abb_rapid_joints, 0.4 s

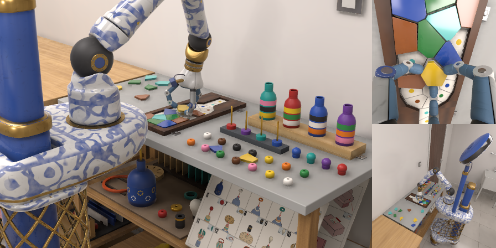R joints 13 45 25 106 -11 38 -52, 480 97 22, -13 18 -98, 41 91 12, 44, tips 0 -31 133, 25 14 132, -27 14 132. Torso joints 518. Base. Camera -812 -1275 708, 64 67 -36, 72 -69 0
MoveAbsJ [13.1,45.3,25.2,106.1,-10.5,38.2,-51.7], vmax, fine, tool0;
g_MoveTo 43.8;
Set_thumb [0.0,-31.0,133.3];
Set_index [24.9,13.9,132.1];
Set_middle [-26.6,14.4,132.2];
Set_torso [518.2];
Set_base [0.0,0.0,0.0];

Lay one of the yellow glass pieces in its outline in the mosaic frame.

MoveAbsJ [12.8,46.3,24.8,105.9,-10.8,37.3,-51.6], vmax, fine, tool0;
g_MoveTo 28.9;
Set_thumb [0.0,-29.9,132.9];
Set_index [21.2,12.9,130.5];
Set_middle [-23.1,13.3,131.4];
Set_base [0.0,0.2,0.0];
